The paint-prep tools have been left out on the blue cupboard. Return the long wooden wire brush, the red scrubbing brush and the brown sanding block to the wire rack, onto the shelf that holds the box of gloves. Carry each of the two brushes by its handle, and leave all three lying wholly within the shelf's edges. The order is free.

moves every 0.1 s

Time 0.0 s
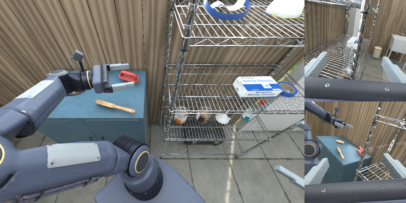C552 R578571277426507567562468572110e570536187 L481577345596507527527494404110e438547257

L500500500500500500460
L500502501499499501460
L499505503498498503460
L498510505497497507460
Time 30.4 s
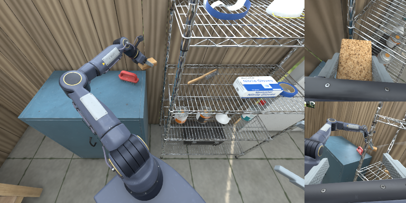C552 R578571277426507567562468572110e570536187 L500624432561570536551500414061e426587341

L559499495500506499500
L559500495500505499500
L556501495500505500500
L553501496501504500500
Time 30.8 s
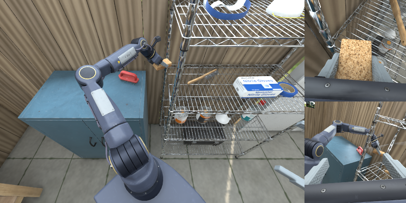C552 R578571277426507567562468572110e570536186 L524625431564570530544499410061e437588350

L550502497501504499500
L548502498501503499500
L544503500502502500500
L542505499502502500500
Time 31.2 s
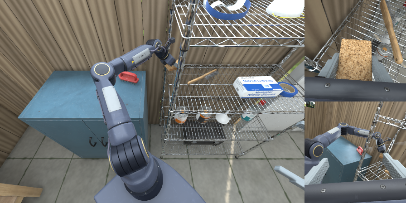C552 R577571277426507567562468572110e570536186 L544627430566569529540501408061e449589357

L536507500
L532509501501501499500
L527512502501501500500
L522515502
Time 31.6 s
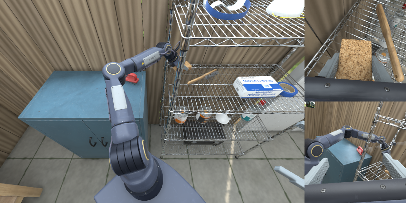C552 R577571277426507567562468572110e570536186 L557631431566569529538501408061e459592362

L515517502501500500500
L509518501
L504517500
L501515499
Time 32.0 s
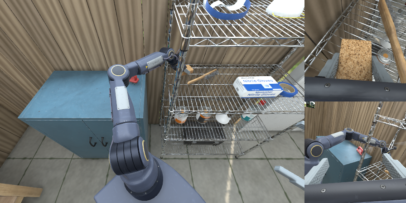C552 R577571277426507567562468572110e570536186 L561639432567569529538502408061e462596363

L500512499
L499509499
hold
hold
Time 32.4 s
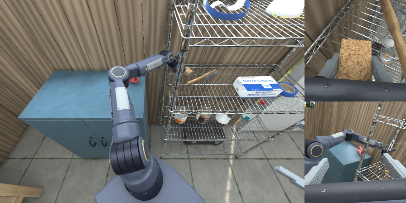C552 R577571277426507567562468572110e570536186 L561642432567568529538502408061e462599364

L500500499
hold
L500500499500500500529
hold
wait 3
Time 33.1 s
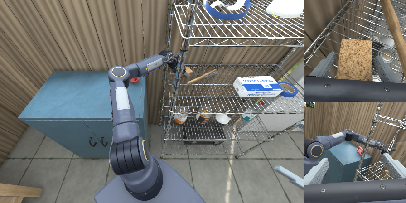C552 R577571277426507567562468572110e570536186 L561643432567569529538501408081e462599364

hold
hold
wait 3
L499499498
hold
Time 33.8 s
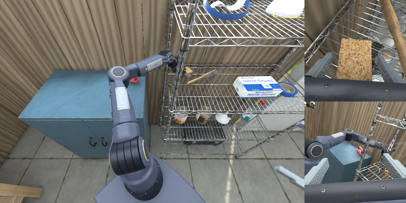C552 R577571277426507567562468572110e570536186 L560643432567569529538502408090e462599364

L499499499
hold
hold
L498494498
L496489497
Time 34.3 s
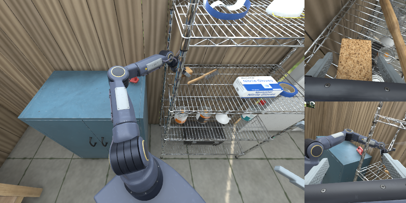C552 R577571277426507567562468572110e570536186 L560641432567568529538502408090e462598364

L493482496
L491477495
L488469494
L484466493500502501474
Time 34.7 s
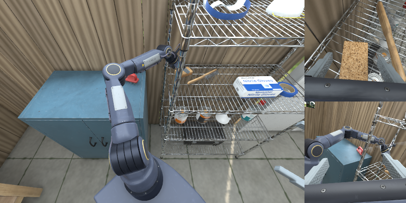C552 R577571277426507567562468572110e570536186 L556631430567569529538502408090e458593362

L472469492501504501500
L459476493502506501500
L449485497503508502500e469496486
L445492500503509502500
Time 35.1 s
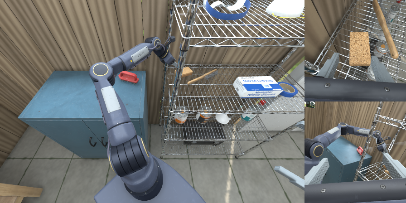C552 R577571277426507567562468572110e570536186 L541623429567569526531505405064e448589357

L445497502504508502500
L445499503504507502500
L444498504505507503500
L444499503506508503500
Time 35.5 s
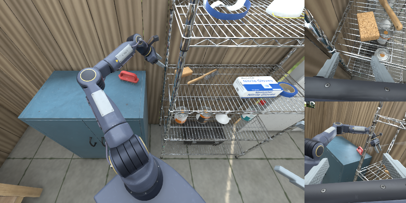C552 R578571277426507567562468572110e570536186 L515622430568570523519513403064e437592351

L444499501507508503500
L444499500507508502500
L445499499507508502500
L443500497507508503500
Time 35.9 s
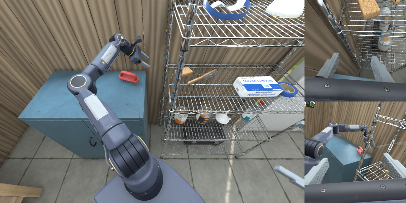C552 R578571277426507567562468572110e570536187 L492623431568570522507524403064e428595346

L444501493507509503500
L445503491507510503500
L446506488507511502500
L449508486506511501500
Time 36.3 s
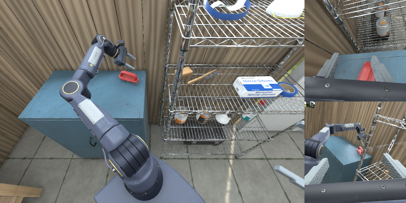C552 R578571277426507567562468572110e570536187 L469625427569570519492534406064e421598340

L456512486505510501500
L467513488503509500500
L479514492502507500500
L488512495501505500500
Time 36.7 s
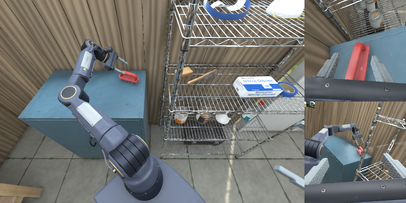C552 R578571277426507567562468572110e571536187 L457630424571569515482538409064e418603338

L496508497
hold
L501499499500500500500
hold
L500500500
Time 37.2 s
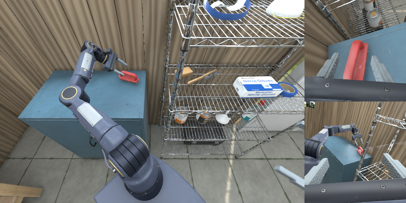C552 R578571277426507567562468572110e570536187 L456632423571569513480538410064e418604338

L502504503
L505510506500501500500
L508517509
L510522511500501501500
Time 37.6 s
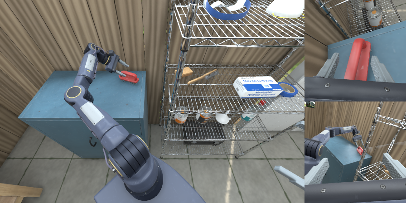C552 R578571277426507567562468572110e570536187 L458638427571569512479537410064e421607341

L510521509
L509518506
L506514503
L504510502
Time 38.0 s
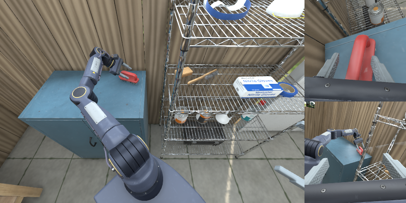C552 R578571277426507567562468572110e570536187 L461645429571570512478537410064e423611344

hold
L501501499
hold
L500499499500500500460
L500499499500500500460
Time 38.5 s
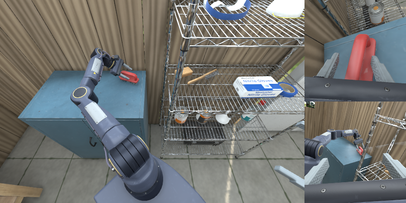C552 R578571277426507567562468572110e570536187 L462646430571570512478537410064e424612345

L500499499500500500460
L500498498500500500460
L500498498500500500460
L500498499501500500467
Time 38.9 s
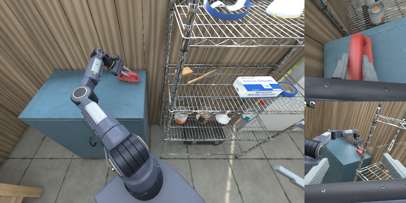C552 R578571277426507567562468572110e570536187 L462646430571570512478537410026e424612345

L500499499
hold
L501495498
L501490498
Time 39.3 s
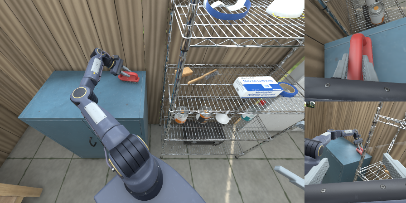C552 R578571277426507567562468572110e570536187 L462646430571570512479538410026e423612344

L501481496500500500500
L500473493
L501471491
L502474491500499500500
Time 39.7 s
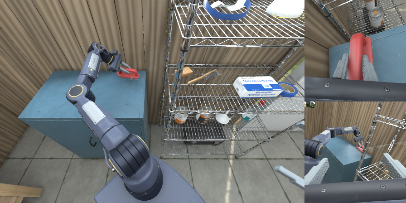C552 R578571277426507567562468572110e570536187 L462635427571570512479537410026e422607343

L503483493
L502491496
hold
hold
L500498498
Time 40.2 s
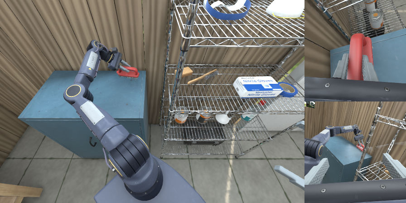C552 R578571277426507567562468572110e570536187 L463633426571570513479537410026e421605341

L504496498
L510494499500499500500
L519491499500498501500
L529487499499496501500
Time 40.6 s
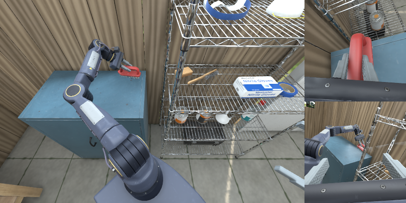C552 R578571277426507567562468572110e571536187 L467631426570570513480537409026e421604341

L539483497498495500500
L547481494498495500500e504483500
L551480489498496500500
L552480485497497500500
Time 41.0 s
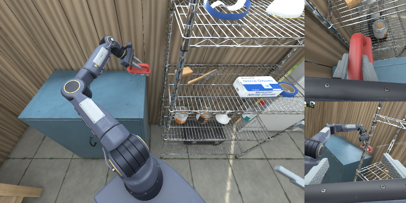C552 R578571277426507567562468572110e570536186 L483625425569571516486535407026e423597341

L552482481496498499500
L552483478496500499500
L553485474496501499500
L551487472496502499500
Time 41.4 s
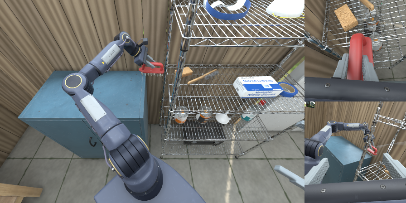C552 R578571277426507567562468572110e570536187 L507618416569571513488529405026e427591343

L551489469496504500500
L549492468496505500500
L550494466497507500500
L548496465498508499500e518492510
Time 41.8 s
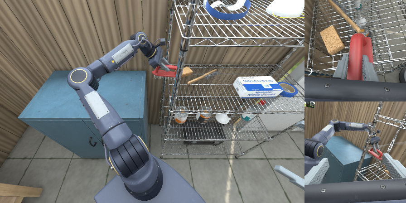C552 R578571277426507567562468572110e570536187 L525615405569572505483524404026e433587347

L547497464499509499500
L547498464499510499500
L547499465500511498500
L546500469501510496500
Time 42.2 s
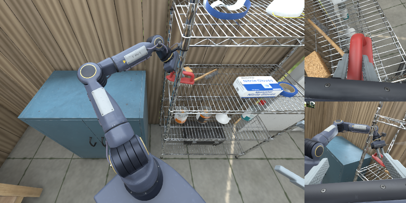C552 R578571277426507567562468572110e570536186 L548614389570571493468522408026e441586352

L545501472503510496500
L544503477503509496500
L542503483504508497500
L540505488505506498500
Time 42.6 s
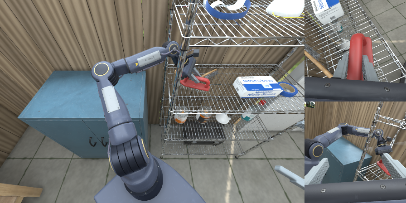C552 R577571277426507567562468572110e570536186 L566616380572568486458528414026e452589358

L538504492506505500500
L534503496506504500500
L531504498506503500500
L527508499506502500500
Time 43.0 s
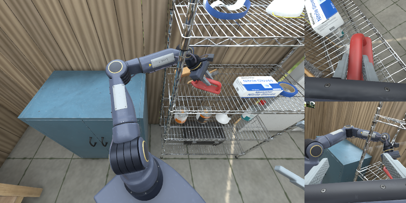C552 R577571277426507567562468572110e570536186 L581618378571569487452535419026e465589362

L521512500504501500500
L514517500
L507517501
L503516500500500500500
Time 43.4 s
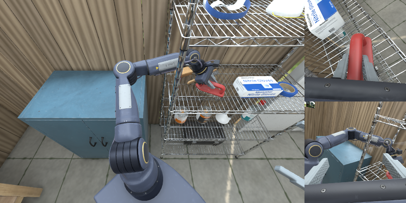C552 R577571277426507567562468572110e570536186 L588625378571569489451537421026e471592364

L501513499
L499510499
L498506499
hold
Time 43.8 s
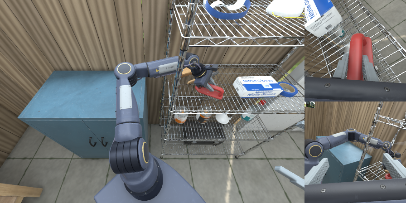C552 R577571277426507567562468572110e570536186 L588629378571569489451538421026e471594365

hold
hold
L500500499500500501528
hold
hold
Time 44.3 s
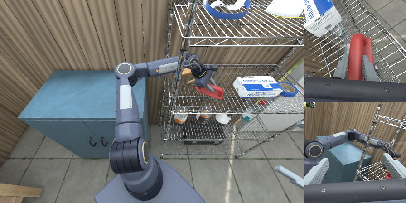C552 R577571277426507567562468572110e570536186 L589629378571570489451538421026e471594365

L499501499
L499500499500500500500
hold
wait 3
L500499499
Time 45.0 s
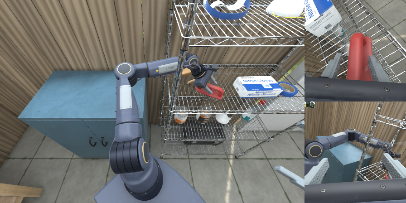C552 R577571277426507567562468572110e570536186 L588630378571570489451537421054e471594365

hold
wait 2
L498496498
L495491497
L491483496
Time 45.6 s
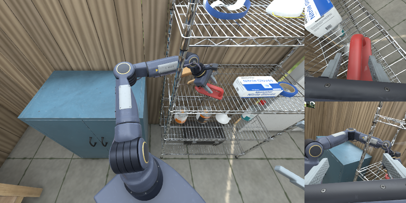C552 R577571277426507567562468572110e570536186 L587627378571570489451537421054e470594364

L488477496
L483475497
L477475498500500500540
L468482503500500500540
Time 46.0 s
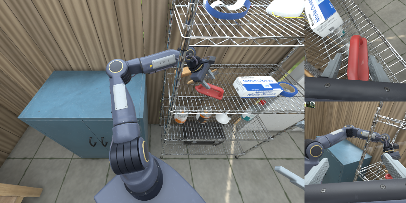C552 R577571277426507567562468572110e570536186 L579618377571570489451538421054e464589362

L460490509500500500540
L453497513500500500540
L450499514500501500540
L447500515500501500528e463505486
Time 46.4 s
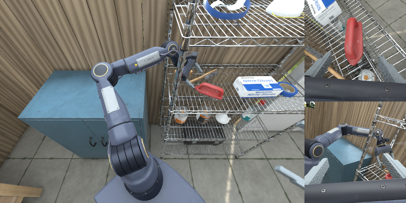C552 R577571277426507567562468572110e570536186 L562616382571570490451538421094e450589358

L449500515
L452499514
L457499512
L467499509
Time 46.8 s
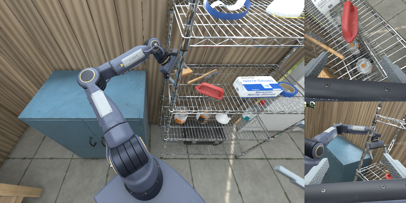C552 R578571277426507567562468572110e570536187 L541616389571569489451538421110e437592352

L478500506
L489500502
hold
hold
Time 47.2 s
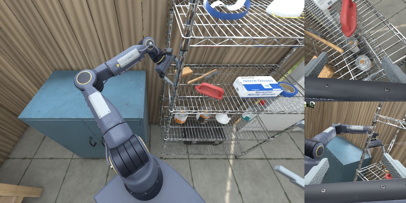C552 R578571277426507567562468572110e570536187 L536617390571570489451538421110e434593350

hold
hold
hold
hold
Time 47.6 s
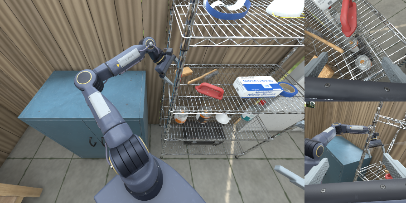C552 R578571277426507567562468572110e570536187 L537617390571570489451538421110e434593350

hold
hold
hold
hold
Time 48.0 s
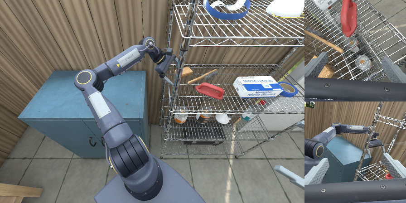C552 R578571277426507567562468572110e570536187 L537617390571570489451537421110e434593350

done
